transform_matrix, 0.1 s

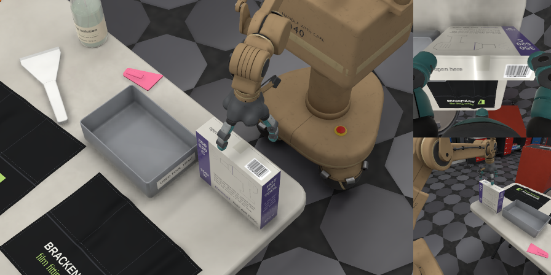R 728 257 1023, 9 0 -100, 50 86 5, 123, tips 0 -72 120, 62 36 120, -62 36 120. Camera 1443 954 2348, -38 -45 -81, -72 69 -4
matrix: -0.862 0.500 0.086 0.728 0.502 0.865 0.002 0.257 -0.073 0.045 -0.996 1.023; gripper: 0.123; thumb: 0.000 -0.072 0.120; index: 0.062 0.036 0.120; middle: -0.062 0.036 0.120

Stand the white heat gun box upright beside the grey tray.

matrix: -0.862 0.500 0.088 0.728 0.502 0.865 0.003 0.256 -0.075 0.047 -0.996 1.038; index: 0.063 0.036 0.120
